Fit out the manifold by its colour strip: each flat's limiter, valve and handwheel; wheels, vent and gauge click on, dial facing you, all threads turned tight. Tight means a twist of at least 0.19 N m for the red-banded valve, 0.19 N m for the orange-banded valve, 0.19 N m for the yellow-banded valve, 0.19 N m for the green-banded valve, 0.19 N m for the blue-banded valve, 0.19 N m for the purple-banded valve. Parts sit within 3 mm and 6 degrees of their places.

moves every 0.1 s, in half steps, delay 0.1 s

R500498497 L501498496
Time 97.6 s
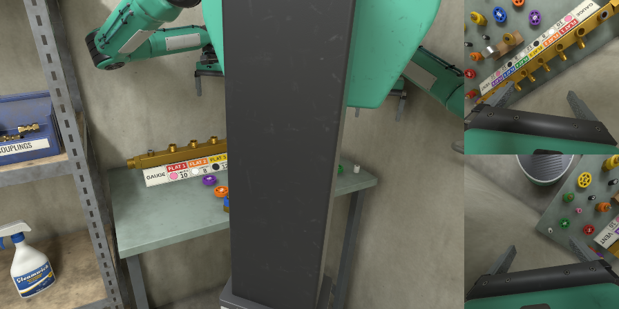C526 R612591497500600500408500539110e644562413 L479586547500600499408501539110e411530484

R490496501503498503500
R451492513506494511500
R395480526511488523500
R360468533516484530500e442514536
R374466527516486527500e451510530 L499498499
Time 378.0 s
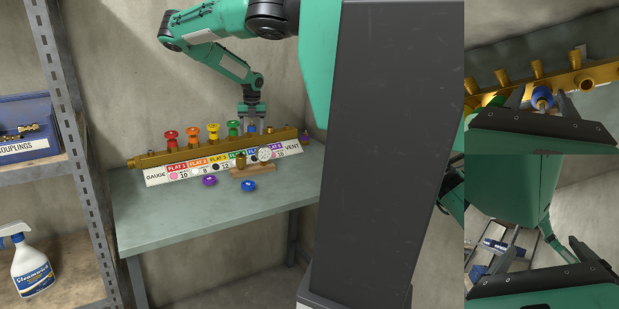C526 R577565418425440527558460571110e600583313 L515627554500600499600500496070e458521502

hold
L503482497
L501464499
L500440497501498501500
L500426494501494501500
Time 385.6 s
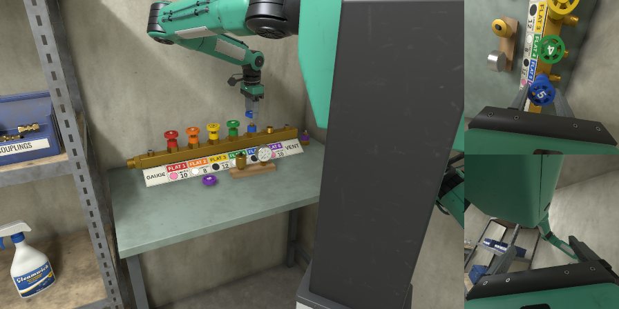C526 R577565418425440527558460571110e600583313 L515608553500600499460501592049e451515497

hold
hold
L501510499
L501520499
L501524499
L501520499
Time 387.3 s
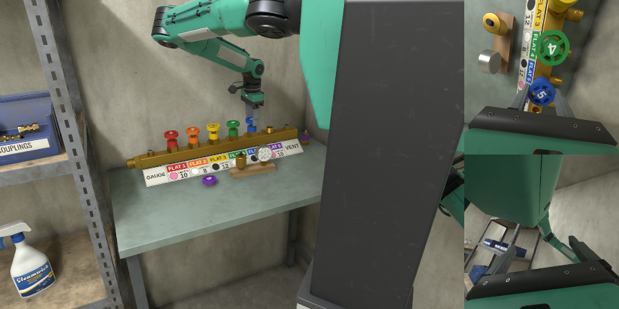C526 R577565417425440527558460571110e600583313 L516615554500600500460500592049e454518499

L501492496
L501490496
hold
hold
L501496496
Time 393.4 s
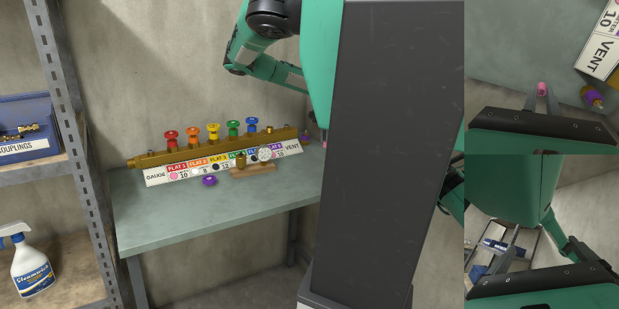C526 R577565418425440527558460571110e600583313 L587634546509600505446501584018e503543515

L417450522500468500500
L417452524500468500500
L414456524500468500500
L414458524500468500500
L414460524500468503500e441466483
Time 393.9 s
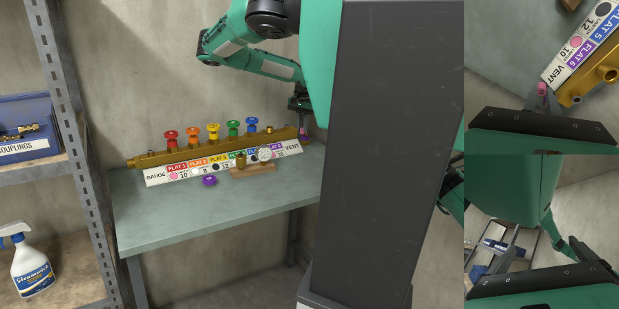C526 R577565418425440527558460571110e600583313 L564622553507599507423501564018e483534512

L411462524500468503500e443462483
L411466524500468500500
L418474523500470500500
L431484519500476500500
L448498513500482500500
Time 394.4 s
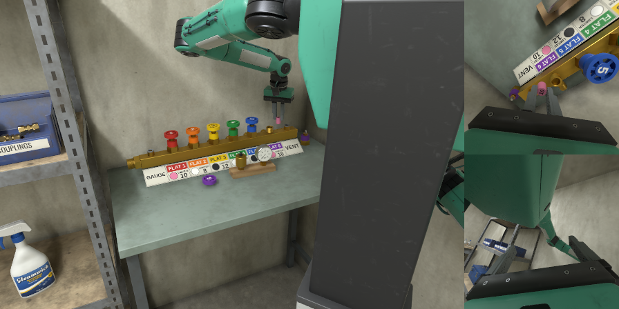C526 R577565418425440527558460571110e600583313 L541613560504600509408500540018e467526507

L466510509500486500500
L483510503501490501500
L494504500
hold
hold
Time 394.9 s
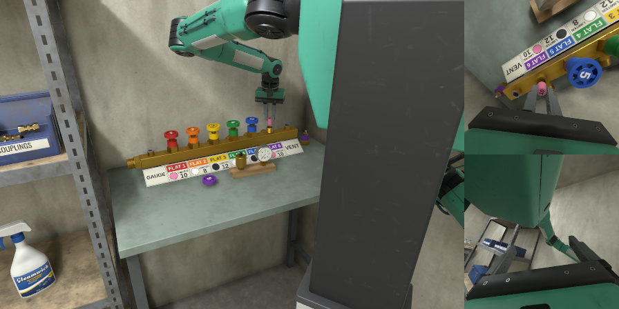C526 R577565418425440527558460571110e600583313 L534615562503600509405500531018e464525505

L500500497
L501508499
L501516499
L503520497
L503520497
L501518499
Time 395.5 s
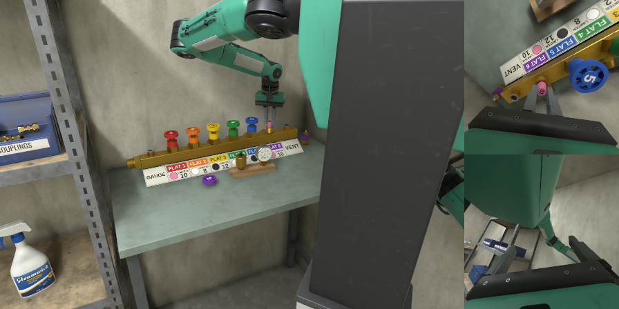C526 R577565418425440527558460571110e600583313 L535619562503600509405500531018e465527505

L500514497
L500506497500500500500
hold
L500500497
hold
L500500497500500500540
L500500497500500500540
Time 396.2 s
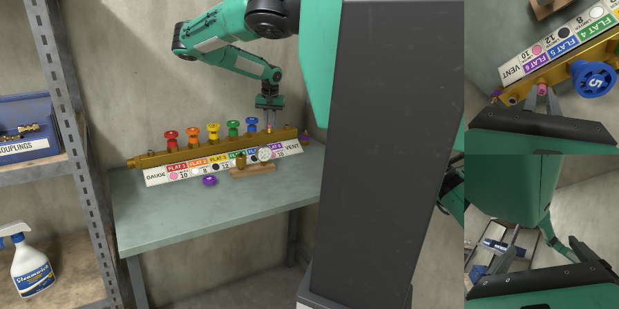C526 R577565418425440527558460571110e600583313 L535622562503600509405500531018e466528505

L500500497500500500535
hold
L501494499
L503478497497502500500
L507462499496504501500
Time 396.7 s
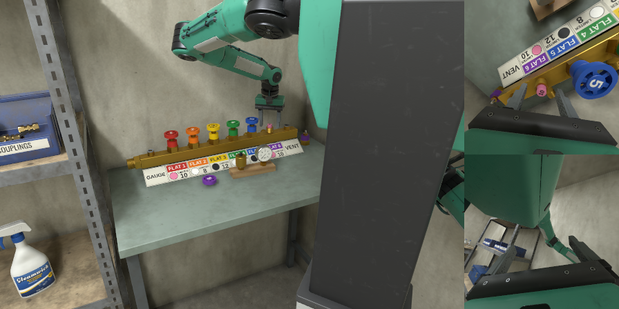C526 R577565418425440527558460571110e600583313 L535622562503600509405500531060e466529505

L527456507494514503500
L554460517494524503500
L579474525494530503500e567502538
L591492531494532503500
L595506532494534503500
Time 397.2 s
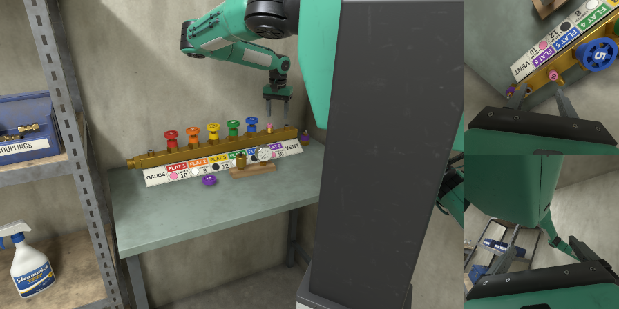C526 R577565418425440527558460571110e600583313 L545614566502600504411500546060e474528510

L593518531496534504500
L589530529497534503500
L582540528500532503500
L564548521501528501500
L544550513503524500500
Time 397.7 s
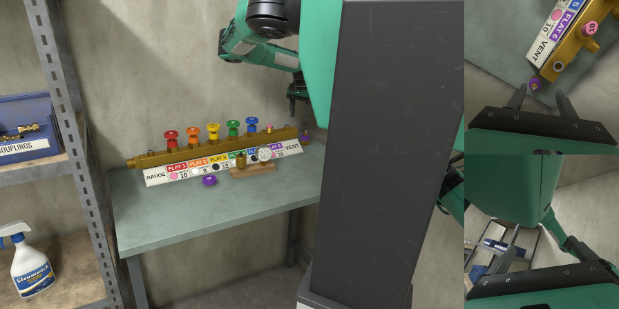C526 R577565418425440527558460571110e600583313 L569620575500600499430501571060e502534518

L523544506501518499500
L510532501500512500500
L503518500500506500500
hold
L500498497
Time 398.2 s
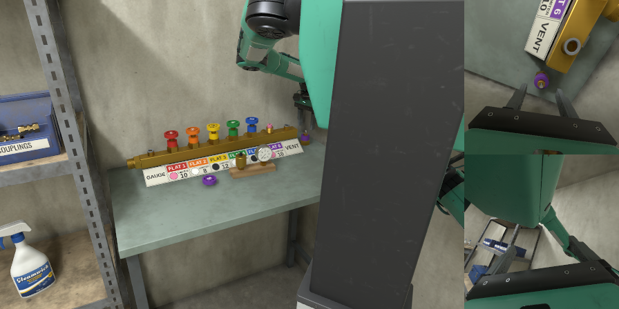C526 R577565418425440527558460571110e600582313 L576630577500600499441501581060e514540517

hold
hold
hold
L500528497501508501500
L500556497501516501500e534524491
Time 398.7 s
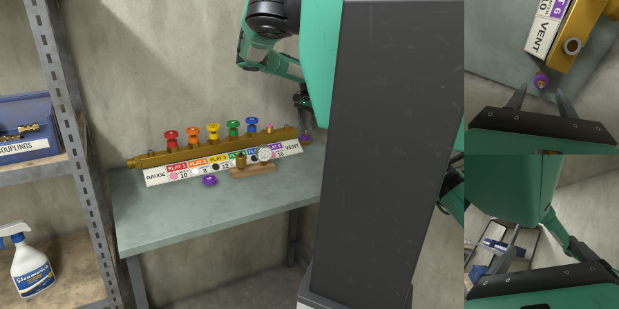C526 R577565418425440527558460571110e600583313 L576631577500600499442501581060e513540517

L501564496500520500500e540528489
L501556499501518499500e538528487
L501544496501512499500
L500528497
L497512497
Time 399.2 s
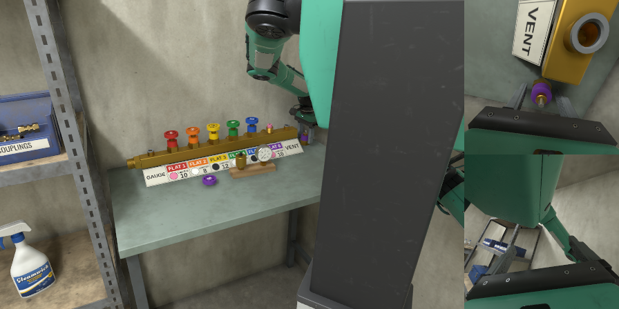C526 R577565418425440527558460571110e600582313 L576647577500600499454501589060e522547514

L500502497
hold
hold
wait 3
L501494499
hold
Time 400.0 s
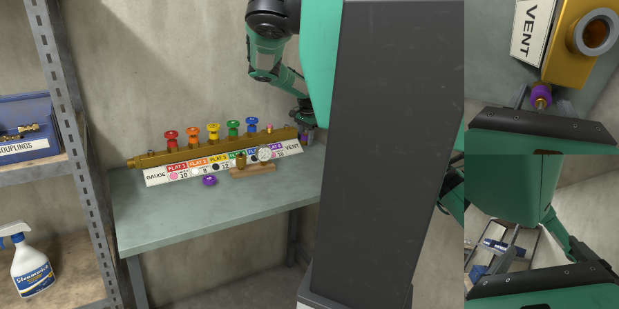C526 R577565418425440527558460571110e600583313 L576648577500600500454501589060e523548514

hold
hold
L501498496500500500469
hold
hold
hold
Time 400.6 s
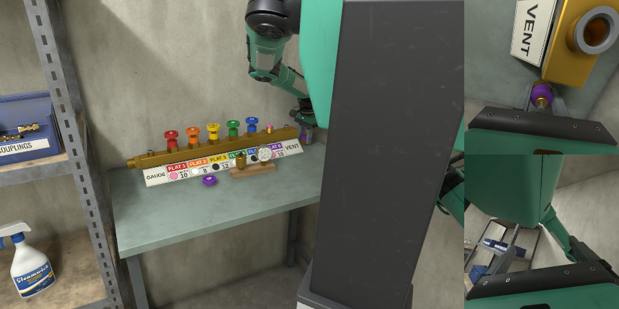C526 R577565418425440527558460571110e600583313 L576648577500600499454501589037e523548514

hold
hold
L500486497501498501500
L500468497501494501500
L499454499500484500500
L499448496499472499500
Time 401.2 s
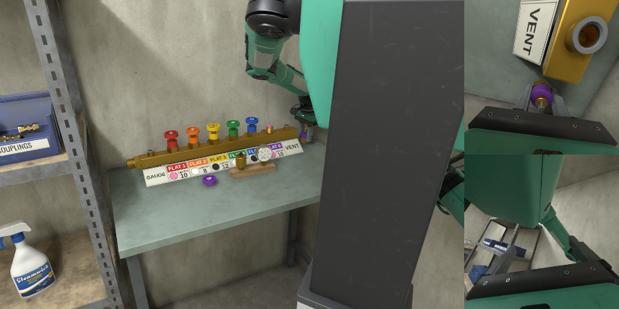C526 R577565418425440527558460571110e600583313 L576644577500600500451500587038e521547515

L499446496500466500500
L497446497500464500500
L497448494500462500500
L493448493500462500500e472474509
L491448494500462500500e475472509
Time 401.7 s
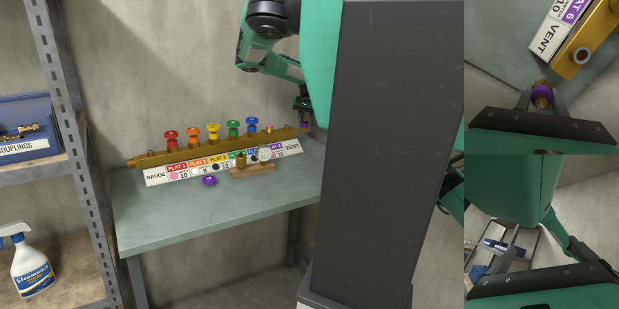C526 R577565418425440527558460571110e600582313 L575632577500600500428500569038e513541517

L490450493500462500500
L487452490500462500500
L484452490500462500500
L480452489500462500500
L477454489500464500500
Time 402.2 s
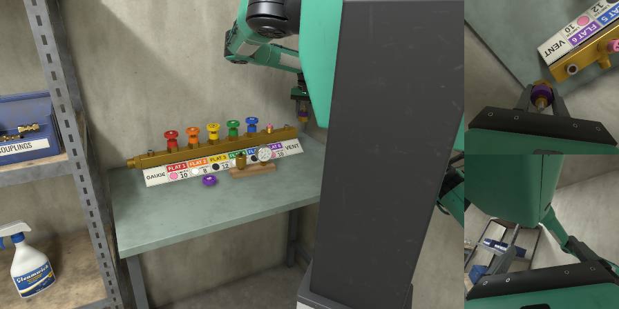C526 R577565418425440527558460571110e600582313 L571618575500600500407500536038e504535518

L475456489500464500500
L472462486500462500500
L467466485500462500500e462482496
L463470483499462499500e460484494
L462474482499462499500e460488492
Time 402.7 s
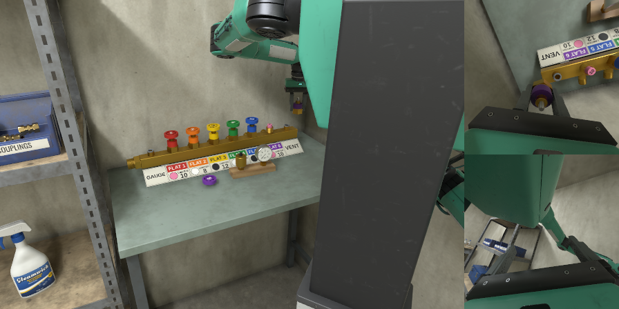C526 R577565418425440527558460571110e600582313 L563609572500600500400500501038e493530517

L459480479500464500500e458490489
L458486480500464500500e459490487
L456492479500462500500
L456496479500462500500
L456502479500462500500
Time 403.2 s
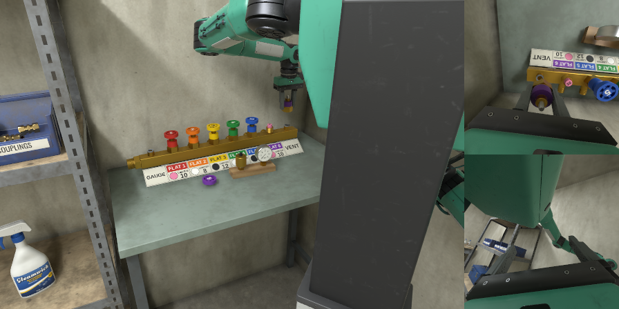C526 R577565418425440527558460571110e600582313 L551606568500600500406500466038e480527514

L456506482500462500500
L459508482500464500500
L459512482500464500500
L459516482500462500500
L466520483500464500500
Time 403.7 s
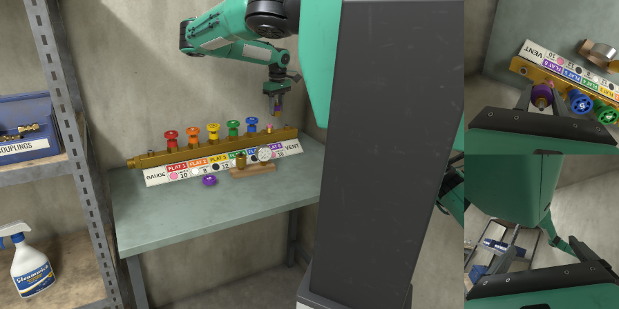C526 R577565418425440527558460571110e600582313 L540609564500600500423500436038e470527509

L473524487500468500500
L483520492499476501500
L494508494
hold
L501496496
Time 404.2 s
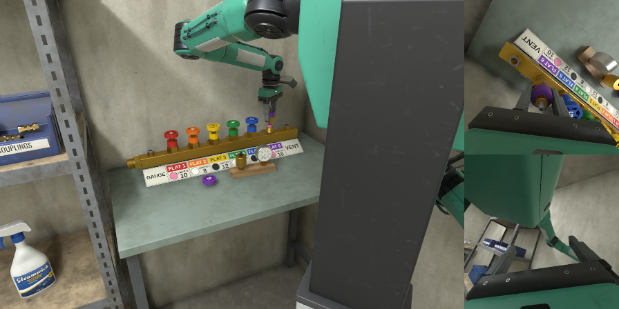C526 R577565418425440527558460571110e600583313 L534614562500600499439499421038e467528506

hold
hold
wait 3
L500514497
L500528497e508506503
L500528497
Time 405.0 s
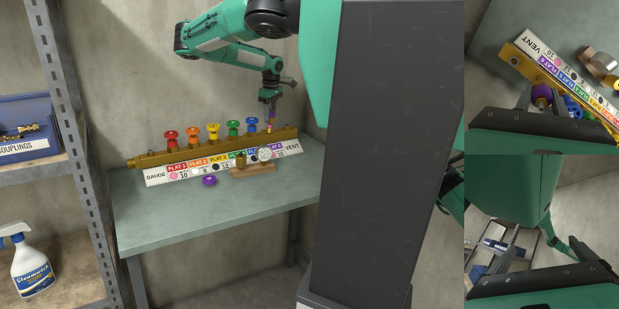C526 R577565418425440527558460571110e600582313 L534615562500600499439499421038e467528506

L501518499503500500500
L500514497
L500510497
hold
hold
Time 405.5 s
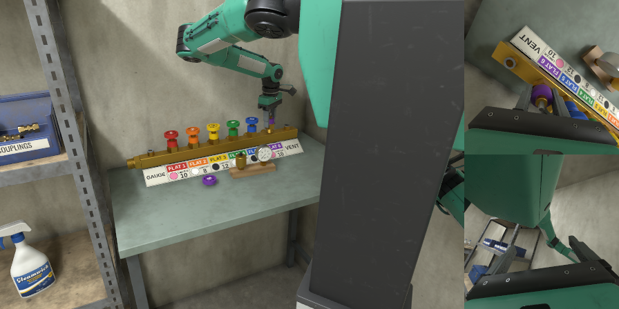C526 R577565418425440527558460571110e600582313 L534622562500600500439500421038e468530506

hold
L500506497
L500514497
L500514497
L501508496500506500500
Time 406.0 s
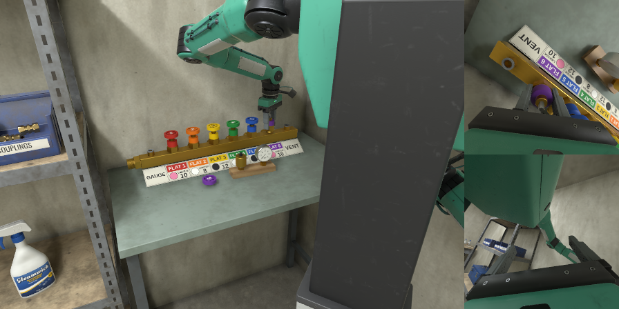C526 R577565418425440527558460571110e600582313 L534624562500600500439500421038e469531506

L499504496499544501500
L501500496499586501500
L500500494499606501500e506496506
L500500494499610501500
L500500494499610501500
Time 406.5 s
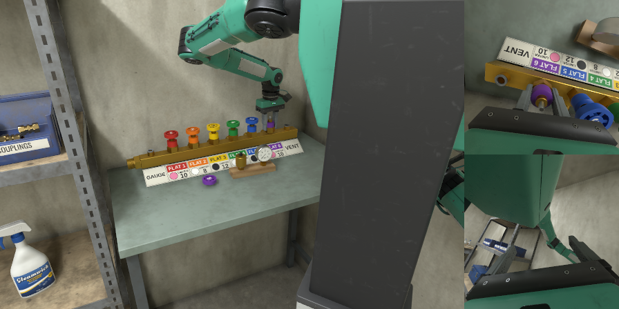C526 R577565418425440527558460571110e600582313 L534625562500600500407500462038e470531507

L500500494499610501500e504494504
L500500494499612501500
L500500494500610503500
L499500496500608503500e504494504
L499500496501610501500
